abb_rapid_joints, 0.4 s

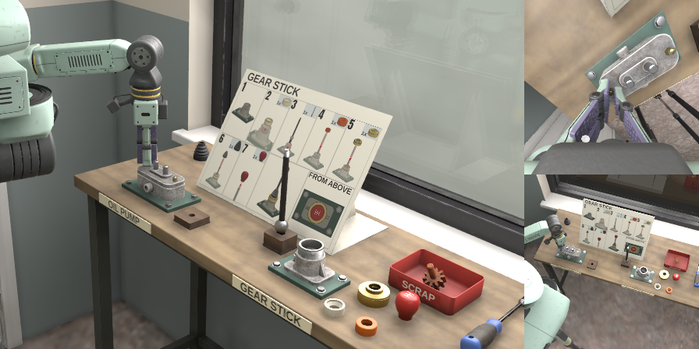R joints -89 96 74 128 76 99 166, 555 152 74, 0 0 -100, -46 -89 0, 6. Torso joints 591. Base. Camera -100 -1219 700, 53 75 -40, 82 -56 5
MoveAbsJ [-89.4,95.7,73.7,128.2,75.6,99.0,166.5], vmax, fine, tool0;
g_MoveTo 6.3;
Set_torso [590.7];
Set_base [0.0,0.0,0.0];

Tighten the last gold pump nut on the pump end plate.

MoveAbsJ [-89.3,95.4,73.7,128.2,75.7,99.2,168.1], vmax, fine, tool0;
g_MoveTo 21.6;
Set_base [0.0,0.1,0.0];
